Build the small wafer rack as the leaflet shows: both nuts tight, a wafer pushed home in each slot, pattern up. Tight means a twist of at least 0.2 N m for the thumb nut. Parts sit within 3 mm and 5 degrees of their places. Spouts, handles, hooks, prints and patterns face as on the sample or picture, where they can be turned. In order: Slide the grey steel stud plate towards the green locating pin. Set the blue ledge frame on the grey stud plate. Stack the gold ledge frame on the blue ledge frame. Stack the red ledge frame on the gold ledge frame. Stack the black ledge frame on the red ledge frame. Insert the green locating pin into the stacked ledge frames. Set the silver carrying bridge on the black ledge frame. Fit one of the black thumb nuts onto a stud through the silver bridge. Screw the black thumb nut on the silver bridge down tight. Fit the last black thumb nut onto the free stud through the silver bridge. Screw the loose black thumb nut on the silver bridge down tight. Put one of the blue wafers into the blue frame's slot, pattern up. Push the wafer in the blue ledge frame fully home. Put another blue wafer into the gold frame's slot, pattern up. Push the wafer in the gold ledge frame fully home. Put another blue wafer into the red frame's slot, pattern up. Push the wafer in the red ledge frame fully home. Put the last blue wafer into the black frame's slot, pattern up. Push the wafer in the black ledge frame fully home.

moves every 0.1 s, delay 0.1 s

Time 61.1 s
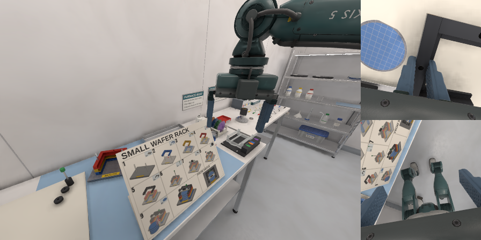C526 R534538320500600499598500478110e590494270 L342614290500600500555500417017e372550221

L532484549500505500500e490499532
L532483550500505500500e490497538
L532483549500505499500e492497539
L532483549500505500500e494496543
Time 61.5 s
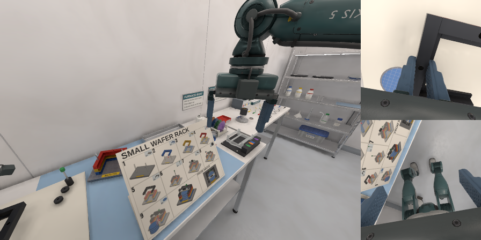C526 R534538320500600499598500478110e590494270 L356607311500600500549501413017e368549237

L532483549500505500500e496493546
L532484550500505500500e500495548
L532484549500505500500
L532482549500505500500
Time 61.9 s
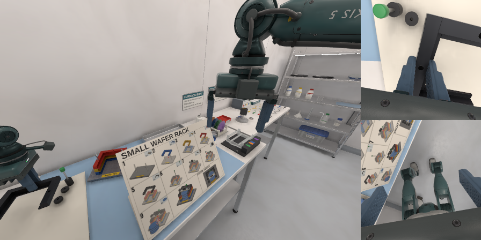C526 R534538320500600499598500478110e590494270 L370600333500600500542501409017e368547258

L532483548500505500500
L532483550501506500500
L532484550500506500500
L532483549500505499500
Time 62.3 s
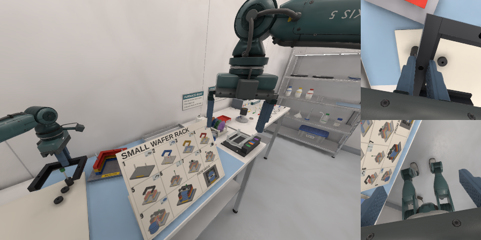C526 R534538320500600499598500478110e590494270 L384593354500600500535500406017e374543280

L532483549500505500500
L532483549500505500500e534488548
L532484548500505500500e539487545
L530485546501505500500e543489543
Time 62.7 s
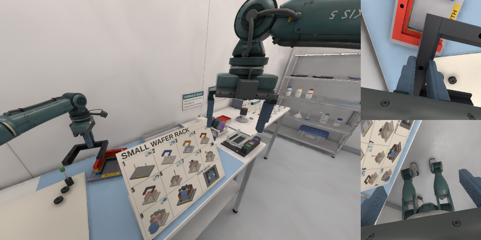C526 R534538320500600499598500478110e590494270 L399587375501600500528500404017e389538301

L524496536501504500500
L516506525
L508516514500501500500
L503520506
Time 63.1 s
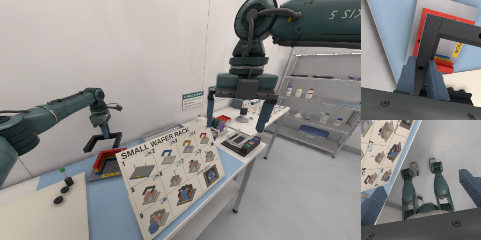C526 R534538320500600499598500478110e590494270 L407589387500600500524500403017e402538312

L500522501
L500519499
L500511499
L500503500
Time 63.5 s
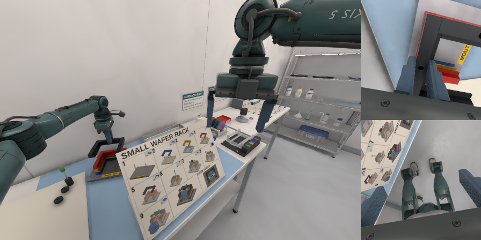C526 R534538320500600499598500478110e590494270 L407597388500600501523500403017e402542312

hold
hold
hold
L500501499
L501503498
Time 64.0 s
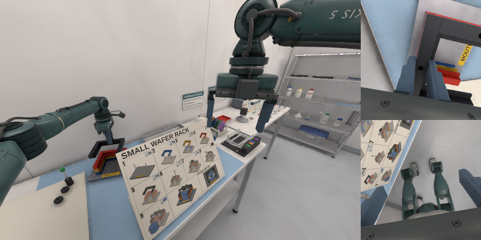C526 R534538320499600499598500478110e590494270 L407597388500600501523501403017e402542312

L501504499
L500504499
L501505499
L500505499
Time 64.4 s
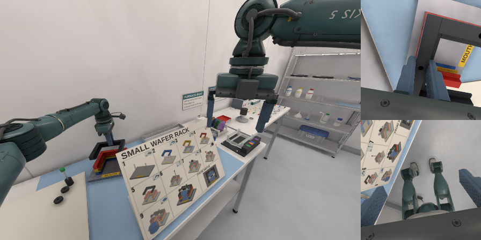C526 R534538320499600499598500478110e590494270 L407600387500600501523501403017e402543312

L500505500
L500504500
L501504500
L501504500
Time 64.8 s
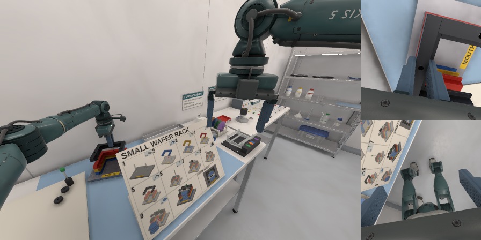C526 R534538320499600499598500478110e590494270 L407602387500600501523501403017e402544312

L500505500
L500505499
L500504499
L500504500
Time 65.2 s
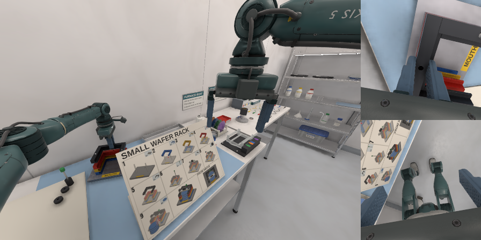C526 R534538320499600499598500478110e590494270 L407604387500600501523501403017e402545312

L500504500
L500504500
L500505499
L500505499
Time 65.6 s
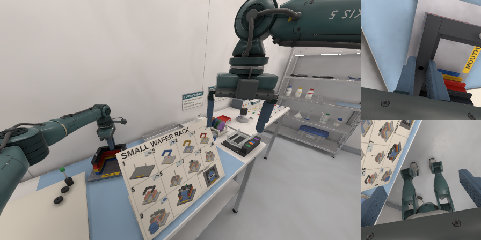C526 R534538320499600499598500478110e590494270 L407607388500600501523501403017e402546312

L500504500
L500504500
hold
hold
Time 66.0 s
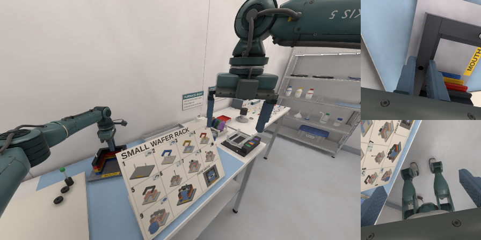C526 R534538320499600499598500478110e590494270 L407609388501600501523500403017e402547313

hold
L500500500500500500519
hold
hold
hold
